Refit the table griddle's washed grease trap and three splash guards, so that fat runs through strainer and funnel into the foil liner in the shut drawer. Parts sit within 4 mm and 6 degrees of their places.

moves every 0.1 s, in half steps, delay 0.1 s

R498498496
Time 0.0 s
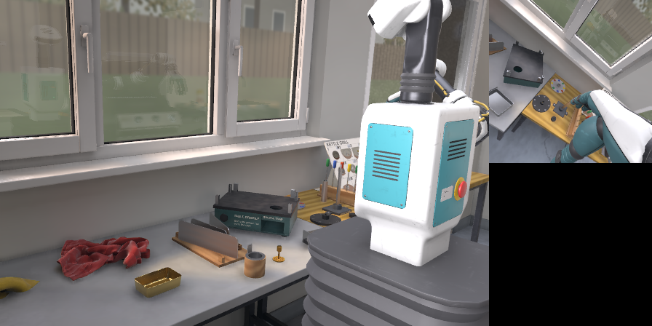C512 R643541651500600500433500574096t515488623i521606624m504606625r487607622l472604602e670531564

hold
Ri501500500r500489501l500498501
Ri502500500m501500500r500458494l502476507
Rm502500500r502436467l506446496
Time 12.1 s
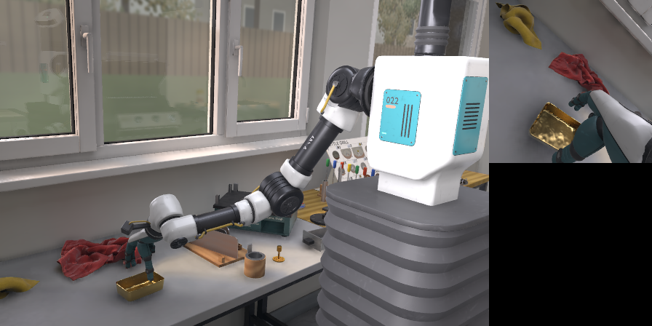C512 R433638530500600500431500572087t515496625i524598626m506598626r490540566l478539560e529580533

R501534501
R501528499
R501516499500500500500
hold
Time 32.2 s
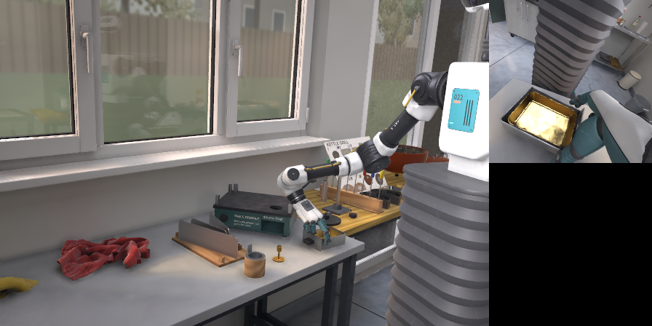C512 R572645622521597513555500417096t515488623i524603625m507606625r490540566l478539560e619571628

hold
hold
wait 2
R504496498
hold
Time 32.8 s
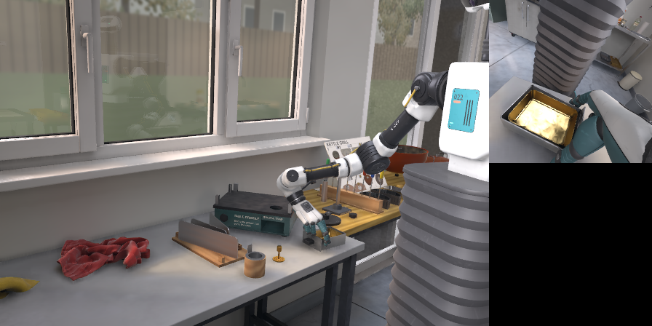C512 R572645622520597513555500417096t515488623i524603625m507606625r490540566l478539560e619571628

hold
hold
Rt500504501i500496500m500495500
Ri500496500
Ri500497500m500494500
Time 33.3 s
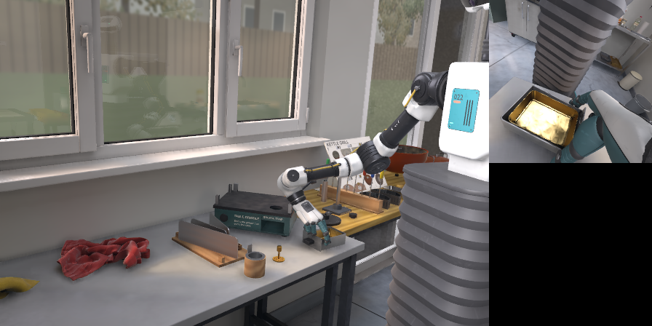C512 R573645622520597513555500417096t515490624i524600626m507604625r490540566l478539560e620571629

Rt500506500i500506498m500494500
Rt500502500m500494500
Rm500495500
Rm500495500
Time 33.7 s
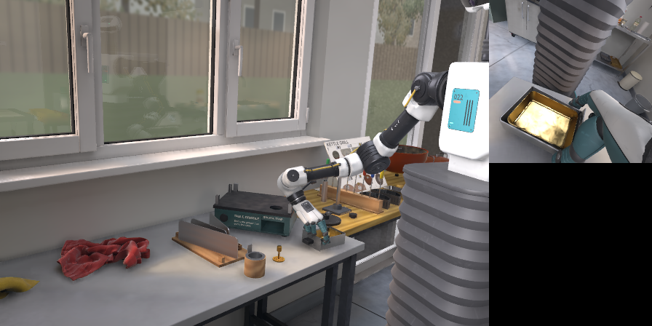C512 R573645622521597513555500417089t515494624i523600626m507596625r490540566l478539560e620571629

Rm500495500
Rm500495500
Rt500507501i500502499m500498500
Rt500521502i500495501m500493500r500500498l501500498
Rt501533501i500489502m500487499r500500497
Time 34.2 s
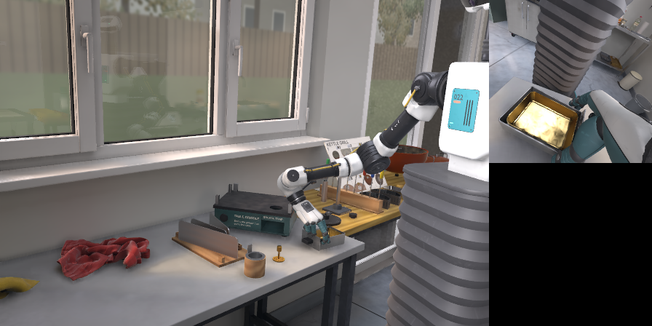C512 R573645622520597513555500417088t515493624i523600626m507592625r490540566l478539560e620571629

Rt501535500i500489502m499482498l501500497
Ri499489502m499481498r500500497l501500497
Rr500500497
Rr500500497l500500498
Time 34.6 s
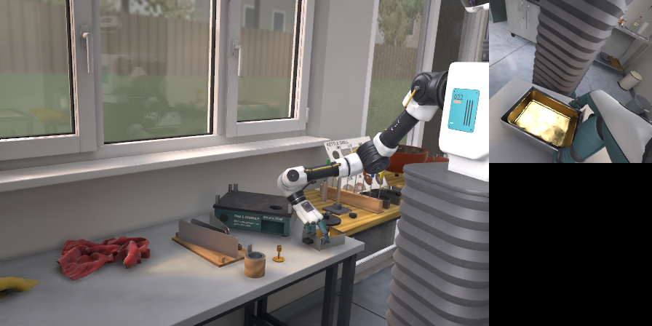C512 R573645622521597513555500417082t515497625i523596627m506592625r490540562l479539556e620571629

Rt501534499r500500497l500500498
R500490497501500499500
R500476497504500496500r500501497l500501498
R500460500506498494500
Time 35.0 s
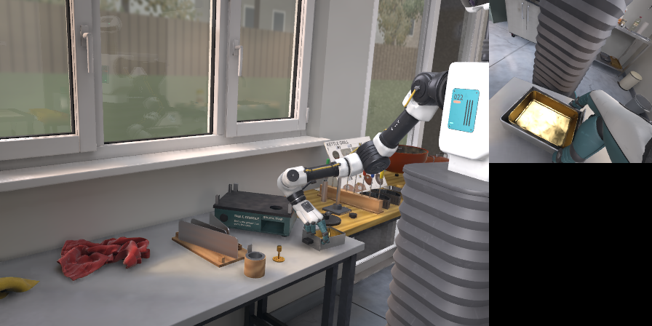C512 R573645622521597514555500417082t515497625i523596627m506592625r491540560l479539554e619571629

R504450504503496497500
R510438510500490503500r499501498l500501498
R517428514495484509500
R517428514493482510500
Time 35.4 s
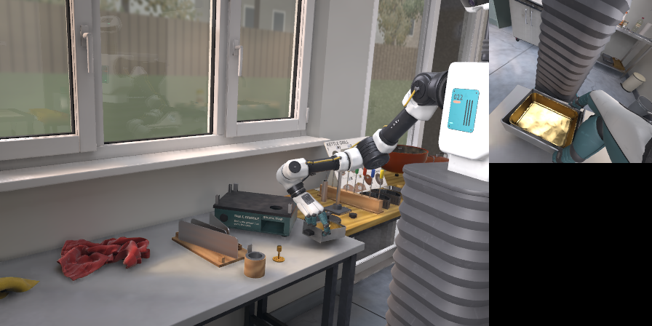C512 R573636623522596516558500419081t515498625i523596627m506592625r490541557l479540552e621567635

R513444510494484506500r500502499l500501499
R507464504497490503500
R503482500499496501500
hold
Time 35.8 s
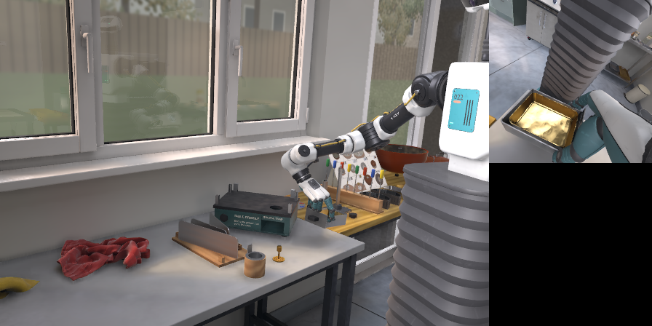C512 R576625625515598515567501426081t515498625i523596627m506592625r490543556l478542551e623554647

R500496500
hold
B501500504
B504499516
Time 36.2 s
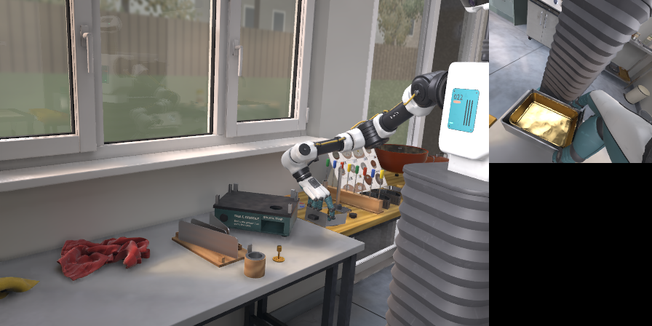C512 R576624626514598514567501426081t515498625i523596627m506592625r490543556l478542551e623553648

B508498533
B513497550
B516496562
B518495568
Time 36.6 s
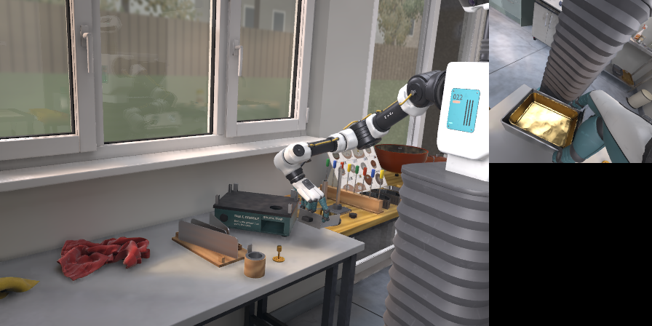C512 R567624618513598515573501432081t515498625i523596627m506592625r490543556l478542551e611553644

B518495569
B517496564
B514497554
Rt500534499m501482498 B510498541
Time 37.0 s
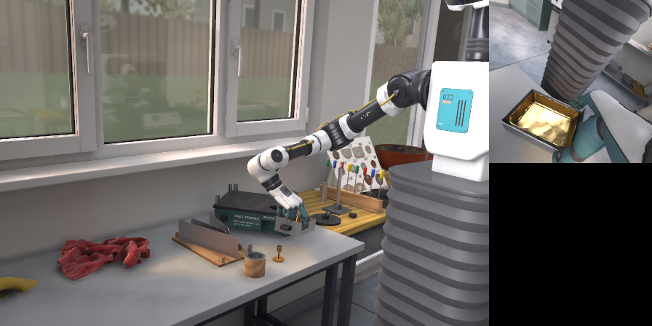C512 R544624597510598518585501447081t515498625i523596627m506592625r490543556l478542551e584553631

B505499523
hold
R506496503
hold
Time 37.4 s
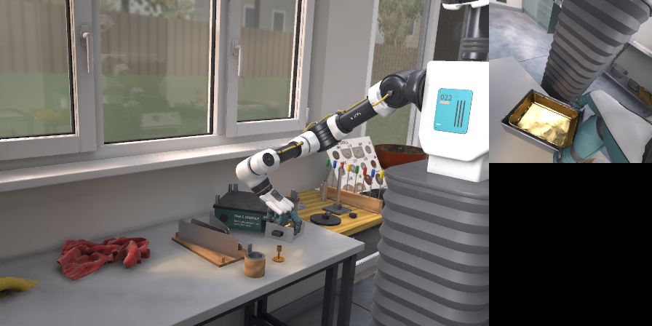C512 R538624587509598519589501454081t514498625i523596627m506593625r490543556l478542551e574553625

hold
hold
hold
R495502514500494500500
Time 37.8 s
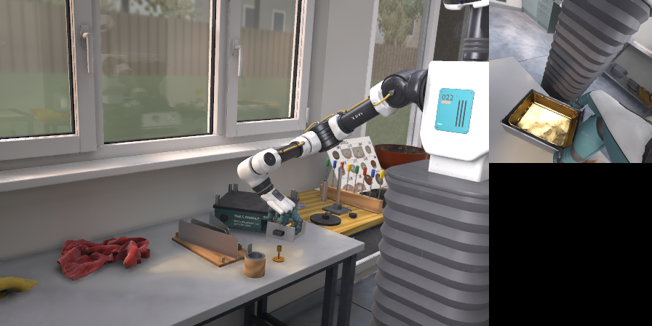C512 R538624588508598518589501454081t514498625i523596627m506593625r490543556l478542551e575553625

R490510537499486501500
R482520563497476503500t503534499i499491501
R474528577496470504500
R470538579497468503500
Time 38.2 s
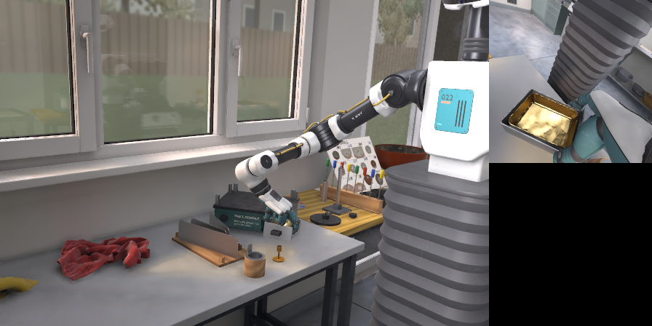C512 R535628597505598517594501465082t514498625i523596627m506593625r490543556l478542551e575554624

R468544569497470503500
R476538549499476501500
R482526530499482501500
R492512512
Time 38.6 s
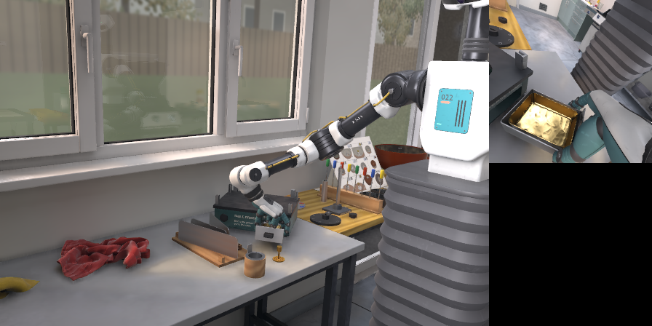C512 R529636609501599515598502482082t515498625i523596627m506593625r490543556l478542551e575559619

hold
R501496499
hold
hold
R503494503503500500500
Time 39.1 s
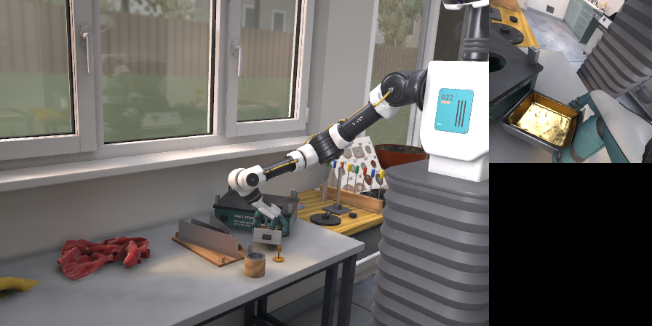C512 R528638611500599515599502486082t515498625i523596627m506593625r490543556l478542551e575561617

R506492506504500498500
R506492508506500497500
R506492508506500497500
R507490507
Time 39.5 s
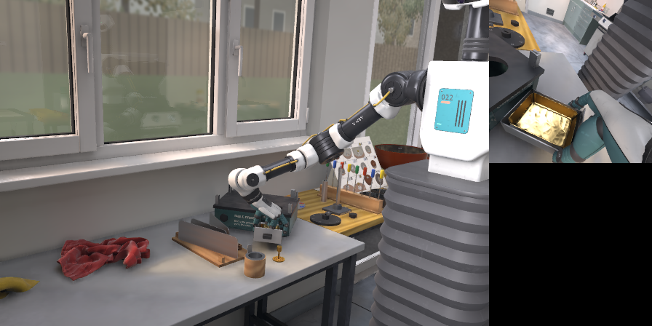C512 R529638613501598518599501486082t515498625i523596627m506593625r490543556l478542551e575561617

R509488505
R509486503
R508488500
R509490503
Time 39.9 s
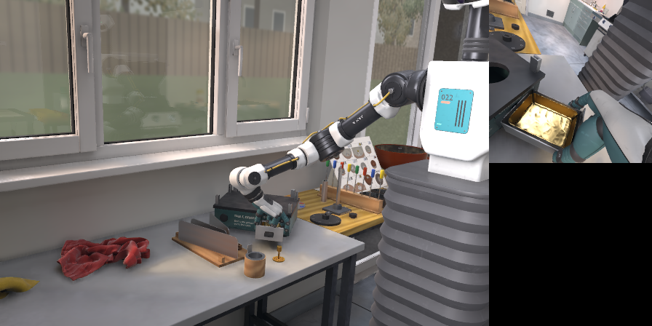C512 R530636614502598519599501486082t515498625i523596627m506593625r490543556l478542551e576559620

R511494503
R510498504501502499500
R506500506t504534499i498491501
R502502507501504499500
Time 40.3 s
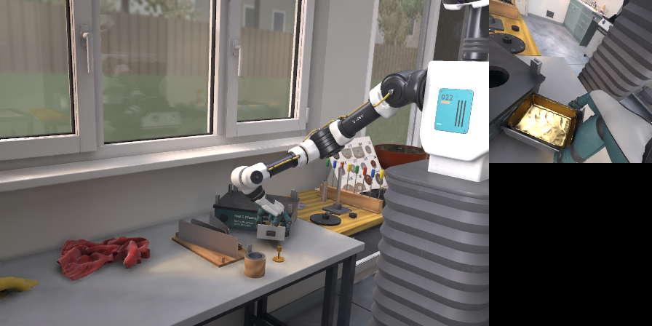C512 R531636615502598519599501485081t513497624i523595627m507593625r490543556l478542551e576558621

R499502507503504500500
R499502507504504498500
R500500506t506534499
hold
